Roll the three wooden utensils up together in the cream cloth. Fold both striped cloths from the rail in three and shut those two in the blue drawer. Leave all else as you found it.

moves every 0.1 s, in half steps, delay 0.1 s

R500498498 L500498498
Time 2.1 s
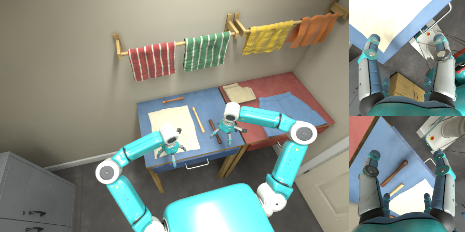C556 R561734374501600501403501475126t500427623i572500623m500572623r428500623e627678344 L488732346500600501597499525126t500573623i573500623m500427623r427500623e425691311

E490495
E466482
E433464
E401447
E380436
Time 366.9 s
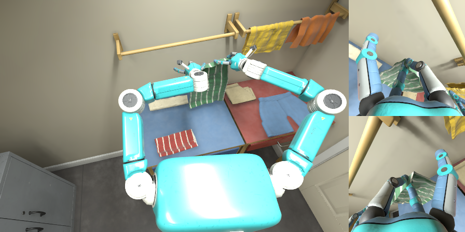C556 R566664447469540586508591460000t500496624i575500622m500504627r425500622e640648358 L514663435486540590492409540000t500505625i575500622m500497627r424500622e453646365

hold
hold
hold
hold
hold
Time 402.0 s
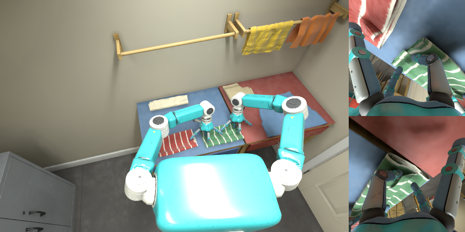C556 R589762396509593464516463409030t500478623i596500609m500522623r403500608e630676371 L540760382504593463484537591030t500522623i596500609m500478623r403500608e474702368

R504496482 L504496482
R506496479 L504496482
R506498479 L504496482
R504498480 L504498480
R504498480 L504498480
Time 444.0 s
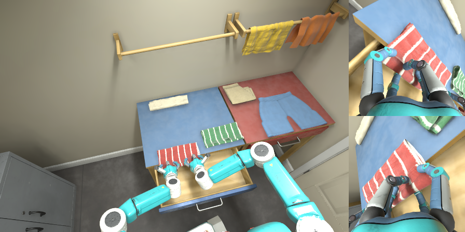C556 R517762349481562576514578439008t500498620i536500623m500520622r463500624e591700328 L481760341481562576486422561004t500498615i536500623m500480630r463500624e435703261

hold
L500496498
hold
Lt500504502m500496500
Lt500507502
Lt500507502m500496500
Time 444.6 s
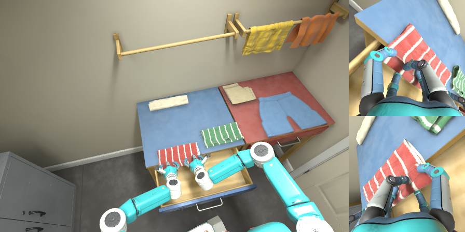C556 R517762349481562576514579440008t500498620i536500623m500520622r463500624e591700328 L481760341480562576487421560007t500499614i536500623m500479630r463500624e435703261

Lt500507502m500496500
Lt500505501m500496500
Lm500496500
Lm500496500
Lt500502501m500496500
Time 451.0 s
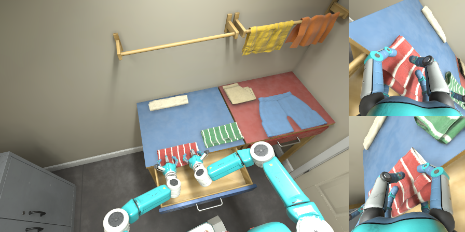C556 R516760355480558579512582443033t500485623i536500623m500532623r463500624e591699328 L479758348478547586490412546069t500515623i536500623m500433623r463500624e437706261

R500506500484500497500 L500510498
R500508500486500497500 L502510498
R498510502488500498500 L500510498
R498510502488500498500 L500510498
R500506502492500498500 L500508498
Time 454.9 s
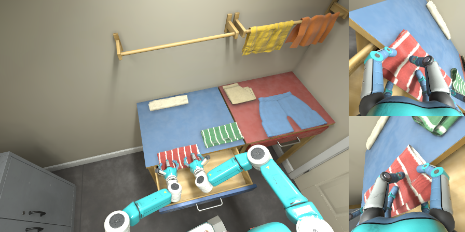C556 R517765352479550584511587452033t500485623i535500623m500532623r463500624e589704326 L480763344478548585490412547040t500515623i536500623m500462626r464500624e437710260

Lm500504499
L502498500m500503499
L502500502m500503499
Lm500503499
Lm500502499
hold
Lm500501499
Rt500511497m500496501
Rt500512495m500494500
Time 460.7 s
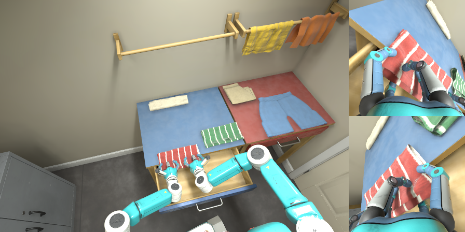C556 R517765351479550584511587452000t500504613i535500623m500516621r463500624e589704326 L480763344478548585490412547000t500496613i536500623m500484622r464500623e437710260

R503494486 L503494486
R503496484502500500500 L503496484t500496496
R503498484 L501498482
R503500482 L501500482t500495496
R501502482t500504496 L503502484t500495496
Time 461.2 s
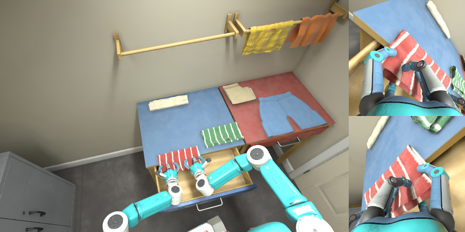C556 R517764348479549585510587453000t500504613i536500623m500516621r463500624e589705326 L480763340478548585490412547000t500495612i536500623m500484622r464500624e435710259

R501504484 L503504484
R503504486 L501506484t500496497
R503506486 L501506486
R500506488 L500504488
R500504490 L502504492t500497497
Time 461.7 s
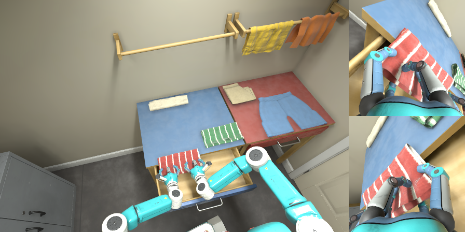C556 R518766344479549585510587452000t500504613i536500623m500516621r463500624e588707325 L481765336478548585489412547000t500495612i536500623m500483622r464500624e434711257

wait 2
Rt500505496
Lt500497497
hold
L501498496t500496497
R501500496 L501500494498500500500t500496496
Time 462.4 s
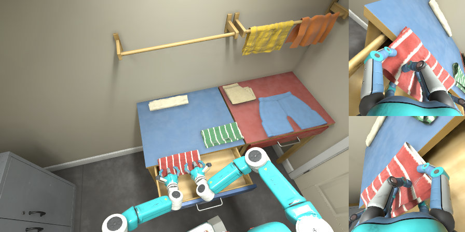C556 R518767343479549585510587452000t500505613i536500623m500516621r463500624e587707325 L481766335478548585490412547000t500494612i536500623m500483622r464500624e434712257

R501504494498500500500 L499502494
R502508490496500499500t500504497 L500506492498500500500
R500510488496500499500t500504496 L500510488496500499500
R501512486496500499500t500504496 L501512486494500499500
R501512486494500499500t500503497 L501512484494500499500
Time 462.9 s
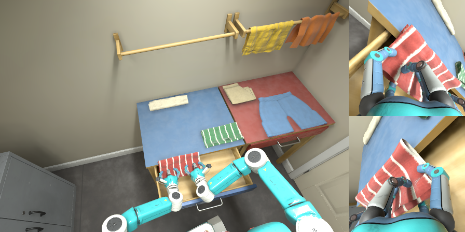C556 R518769341479551584511586450000t500505613i536500623m500516621r463500624e587709324 L481768333479551583489414550000t500493610i536500623m500484622r464500624e434712256

R503514486494500499500 L503514484494500499500t500498499
R503514484494500499500 L501514486494500499500
R503516484494500499500t500504496 L501514486494500499500
R501514484492500498500 L503514484492500498500t500497497
R501514486491500496500 L503514484492500498500t500498497
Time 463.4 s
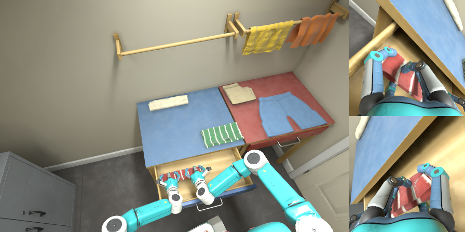C556 R518774337480556580512583445000t500505613i536500623m500516621r463500624e587711323 L481773329479556580488417555000t500493610i536500623m500483622r464500624e433714255

R501514486491500496500t500504496 L503514484493500497500
R503516486492500498500t500505496 L503516486491500496500t500498497
R503514486492500498500 L502516488490500498500
R502516488490500498500t500505496 L502516490490500498500m500509496
R502516492490500498500 L502516492490500498500t500498498
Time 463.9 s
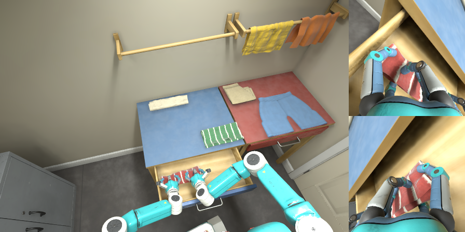C556 R519779334481563576514578439000t500505612i536500623m500516621r463500624e587713322 L482778326481563575486422561000t500492608i536500623m500485622r464500624e433715255

R501516494490500498500t500504496 L501516494490500498500
R501516496488500498500t500504497 L501516494489500496500t500498499
R501516496488500498500 L501516496489500496500m500509496
R502514498490500498500 L500514498490500498500
R502512498492500498500m500492496 L502510498492500498500t500499500
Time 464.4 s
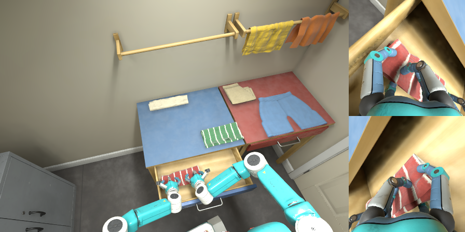C556 R519784332483571569515571431000t500505612i536500623m500517622r463500624e588715322 L482783325483571569484429569000t500491607i536500623m500485622r464500624e434715255

R500508498494500499500t500503497 L502506498494500499500
R500502498 L500502500t500499501
hold
Rt500503497 L500498498
Lt500499498
Rt500504496
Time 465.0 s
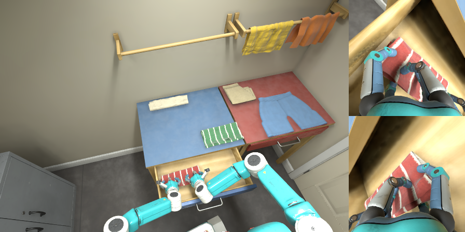C556 R519786332483573566516568429000t500505612i536500623m500516621r463500624e588715322 L482785325483573566484432571000t500491608i536500623m500484622r464500624e435715255

hold
Lt500498498
Rt500504496
R500498498498500500500 L500498498498500500500
R500500498494500497500 L500498498494500499500
R500500498489500496500t500503498 L500500498488500498500
R501502496482500497500 L501502496485500495500t500499500
R501504494480500496500 L503502494481500494500
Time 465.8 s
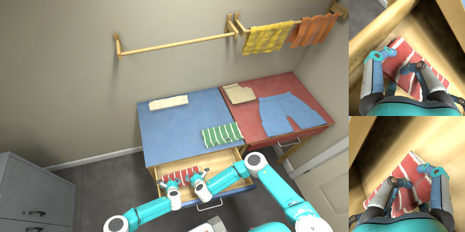C556 R519787332485576563517565426000t500507611i536500623m500517621r463500624e588715322 L482785324484576563483435574000t500491606i536500623m500485622r464500624e435714256

R501504494478500496500m500492497 L501502496478500496500
R501502496476500495500t500503497 L501504496476500495500t500499501
R501504496474500495500 L501506496475500493500
R501504496475500493500 L501504496475500493500
R501504496475500493500m500491496 L501504496475500493500t500500501
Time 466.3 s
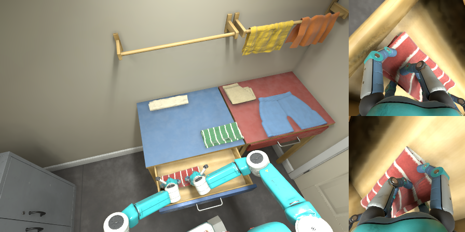C556 R519789331488588546519547414000t500507611i536500623m500517622r463500624e590713323 L482787323488588546480453586000t500490607i536500623m500485622r464500624e436711259

R501504496476500495500t500503497 L501504496477500493500t500500499
R501504496476500495500e497492504 L503504496477500493500
R501504496475500493500 L501504496474500495500t500499498
R501504496475500493500t500502497 L501506496474500495500
R501506496476500495500 L501506496477500493500m500509495
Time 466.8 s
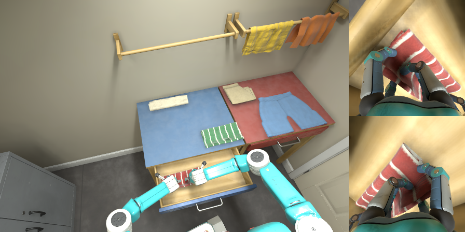C556 R519791330494597524522525406000t500508609i536500623m500517622r463500623e589711324 L483789322494597524478475594000t500491606i536500623m500486622r464500623e439709262

R501506496478500496500t500502498 L501506496479500494500
R501508494482500497500 L501508494482500497500t500499500
R503508494487498495500m500491496 L501508494486500497500
R503508494491498496500t500501500 L499508494490500498500
Lr499500500e507500503
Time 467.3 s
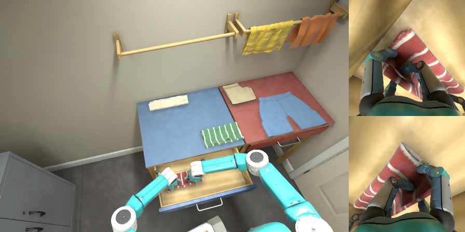C556 R519792329498600507523507403000t500508608i535500622m500516622r464500623e588712323 L483790321498600507477493597000t500491606i535500622m500486621r464500623e443709264

Rt500501501 Lt500499501
Rt500501500 L501508496
Rt500502498 Lt500500502
hold
hold
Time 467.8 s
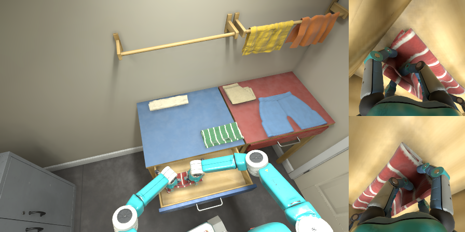C556 R519792329499600505523505403000t500508608i535500622m500516622r464500623e587712323 L483790321499600505477495597000t500490606i535500622m500485622r464500623e444709265

Rt500502498 Lt500500499
L499508496
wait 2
Rt500501499
R503508496498500500500 L499508496498500500500
R503506496 L499506496496500499500
R503504496496500497500 L498504498496500499500t500499500
R502502498494500497500t500501500 L500502498494500499500
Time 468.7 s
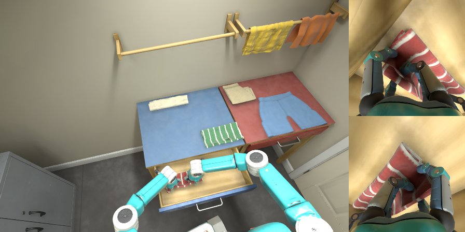C556 R519792329499600504523504403000t500509607i535500622m500516622r464500623e588712323 L483790321499600504477496597000t500491605i535500622m500486621r464500623e445709265

R500500498492500498500 L500500498494500499500t500499501
R500498498494500499500t500501501 L500498498494500499500
R500496498496500499500t500501500 L500496498496500499500
R500496498496500499500t500501498 L500496500496500499500t500500502
hold
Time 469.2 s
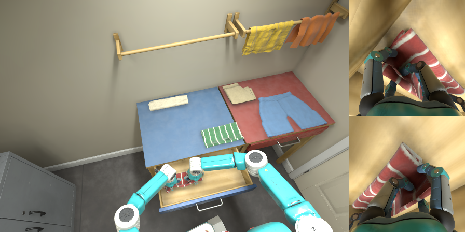C556 R519791329500600499523499403000t500509608i536500623m500516622r464500623e587712323 L483789321500600499477501597000t500490605i535500623m500486621r464500623e446709265

L500498498
Rt500502498m500491496 Lt500500499
hold
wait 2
Lt500504505m500493502
Rt500502499 Lt500510508m500494501
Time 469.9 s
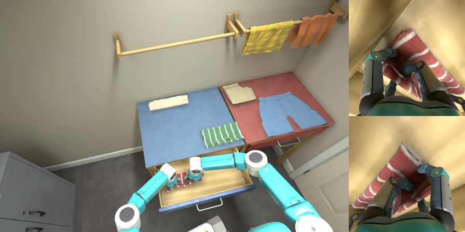C556 R519791329500600498523498403000t500509607i535500623m500515622r464500623e587712323 L483789321500600498477502597000t500491605i535500623m500486621r464500623e447709266

Rt500501500 Lt500510508m500490503
Lt500509506m500490503
Rt500501500 Lm500490503
Rt500501501 Li501500500m500490502
Lt500501501m500490502
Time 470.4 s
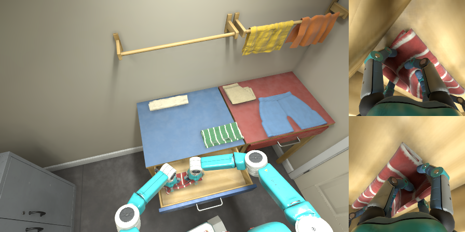C556 R519791329500600498523498403000t500509607i535500623m500515622r464500623e587712323 L483789321500600498477502597016t500503615i536500623m500473625r464500623e447709266

Lt500500501m500490501
Lt500500501m500490501
Rt500501499 Lt500501502m500490501
Rt500501498 Lt500502503m500490500
Lt500505506m500489500
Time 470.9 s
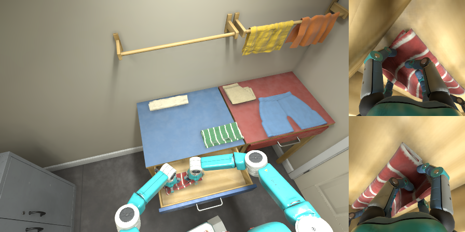C556 R519791329500600498523498403000t500509607i535500623m500516622r464500623e587712323 L483789321500600498477502597032t500504617i536500623m500459627r464500623e447709266

Lt500506505m500489499
Lt500504504m500489499
Rt500499501m500499500 Lm500489499
Rt500491507m500504500 Lt500501501m500489498
Rt500490507m500510503 Lm500489498
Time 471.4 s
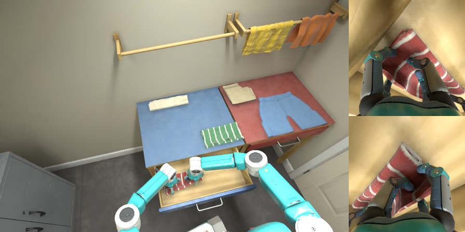C556 R519791329500600498523498403000t500508607i535500623m500515622r464500623e587712323 L483789321500600498477502597053t500510623i536500623m500443626r464500623e447709266

Rt500490507m500510503 Lm500490497
Rm500510503 Lm500491498
Rm500510502 Lm500493498
Rt500499501m500510502 Lm500495499
Rt500499501m500510501 Lm500495499
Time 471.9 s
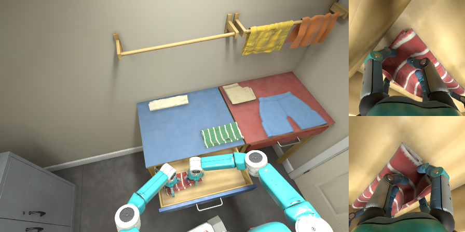C556 R519791329500600498523498403018t500497615i536500623m500529626r464500623e587712323 L483789321500600498477502597067t500510623i536500623m500430623r464500623e447709266

Rt500499501m500510501 Lm500496499
Rt500499502m500510501 Lm500496499
Rm500511501 Lm500496499
Rt500498503m500511500 Lm500497499
Rt500495505m500511499
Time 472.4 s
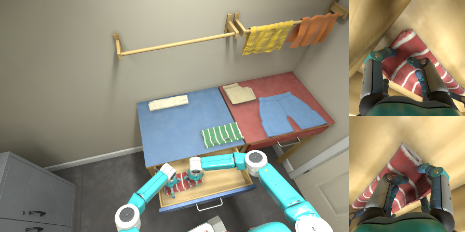C556 R519791329500600498523498403034t500496618i536500623m500544628r464500623e587712323 L483789321500600498477502597074t500510623i536500623m500423621r464500623e447709266

Rt500495505m500511499
Rm500511499
Rm500511498
R502498500t500498501m500511498
Rm500511497
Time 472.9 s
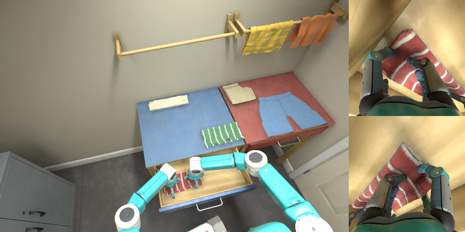C556 R519791329500600498523498403054t500492622i536500623m500559626r464500623e587712323 L483789321500600498477502597074t500510623i536500623m500422621r464500623e447709266

Rm500510497
Rm500509497
Rm500509497
Rm500510496
Rm500510495
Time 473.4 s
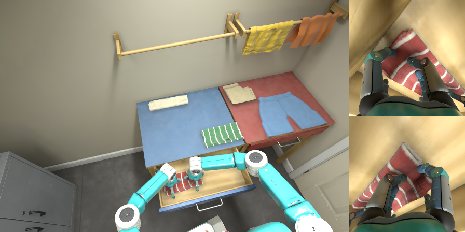C556 R519791329500600498523498403069t500492622i536500623m500574622r464500623e587712323 L483789321500600498477502597074t500510623i536500623m500422621r464500623e447709266

Rm500510495
Rm500508496
Rm500506497
Rm500504498
hold
Rm500501499
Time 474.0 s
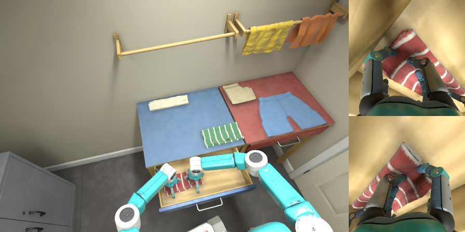C556 R519791329500600498523498403082t500492622i536500623m500588615r464500623e587712323 L483789321500600498477502597074t500510623i536500623m500422621r464500623e447709266

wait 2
R500496498 L500496500
R500492498502500500500 L500492500502500500500
R500486500 L500486498
R500480500 L500480498502500500500
R500474498502500500500 L500474500502500500500
R500466500 L502466500502500500500
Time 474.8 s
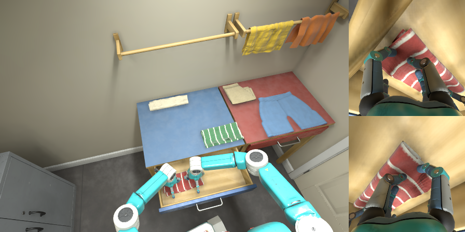C556 R519789329500600499523499403084t500490623i536500623m500588615r464500624e587711324 L483787321500600499477501597074t500510623i536500623m500422621r464500623e445708265

R501458504506500501500 L504458503506500501500
R504450509510500502500 L505452505510500502500
R509444516512500502500 L508444510512500502500
R510436522514500503500 L511436514514500503500
R511434527514500503500 L513436517513500505500
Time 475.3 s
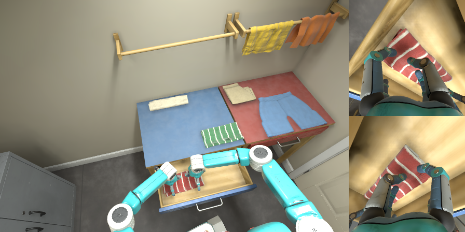C556 R520778331499600505523506403084t500490623i536500623m500588615r464500624e591704327 L484776323499600506477494597074t500510623i536500623m500422621r464500623e442701266

R510436531511500504500 L511438518511500504500
R510442532511500504500 L510442522512500502500
R510444532512500502500 L510444522512500502500e502464509
R508446534512500502500e513462509 L508446524512500502500
R507448536512500502500 L507448526509500504500
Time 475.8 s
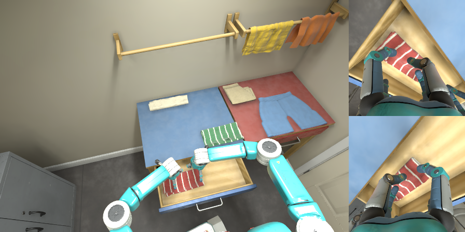C556 R523762340496598517522518404084t500490623i536500623m500588615r464500624e596695330 L487761329496598517477482596074t500510623i536500623m500422621r464500623e441692267

R507452536510500502500 L507454528509500504500
R506458534508500502500 L507460526510500502500
R503468527508500502500 L504468521508500502500
R502478519 L503476515506500501500
R502486511 L503486507
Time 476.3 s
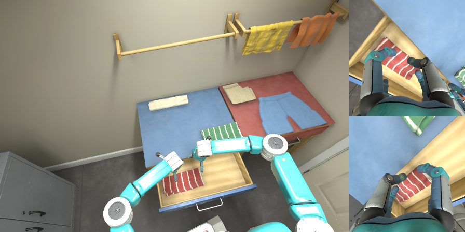C556 R524751350494596526522526406084t500490623i536500623m500588615r464500624e599687331 L488750336493596525478474594074t500510623i536500623m500422621r464500623e443686269

R501492504502500502500
hold
R501498496500500500500
Lt500505500m500494496
R500498498 Lm500491495
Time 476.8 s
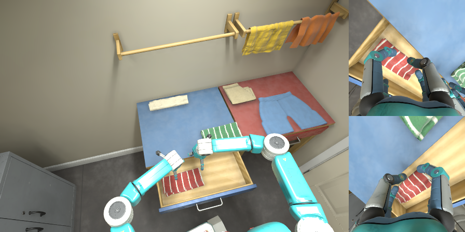C556 R524750351493596527522527406084t500490623i536500623m500588615r464500624e599687331 L488748337493596527478473594074t500510623i536500623m500422621r464500623e444685270

Lm500490494
Lm500491494
Lm500493495
Lm500494495
Lm500494495
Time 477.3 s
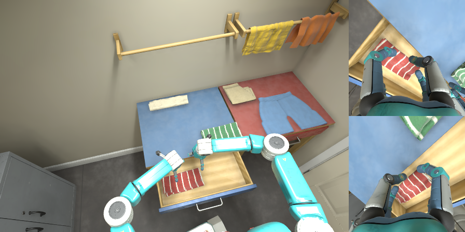C556 R524750351493596526522527406084t500490623i536500623m500588615r464500624e599687331 L488748337493596527478473594091t500515623i536500623m500410614r464500623e444685270

Lm500495496
Lm500495495
hold
Lm500497497
hold
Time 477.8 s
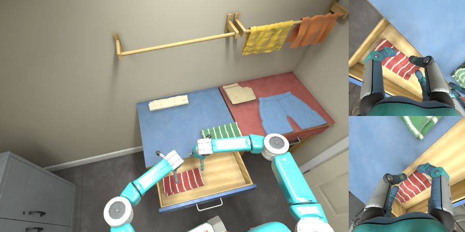C556 R524750351493596526522527406084t500490623i536500623m500588615r464500624e599687331 L488748337493596527478473594098t500515623i536500623m500404608r464500623e444685270

Lm500497497
Rt500495500m500506495 Lm500497497
Rm500508493
Rm500508493 Lm500499499
Rm500506495 Lm500499499
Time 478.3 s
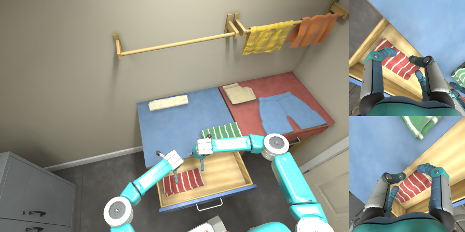C556 R524750351493596526522527406092t500487623i536500623m500592611r464500624e599687331 L488748337493596527478473594101t500515623i536500623m500400605r464500623e444685270

hold
hold
hold
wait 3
B501500496
B503500485
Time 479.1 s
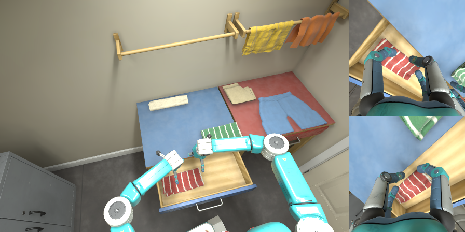C556 R524750351493596526522527406099t500485623i536500623m500598606r464500624e599687331 L488748337493596527478473594102t500515623i536500623m500399604r464500623e444685270

B506500469
R504496499 L504498499 B510499453
R504498501 L504498501 B512497442
B514495436
R502498500 L502498502 B515493437
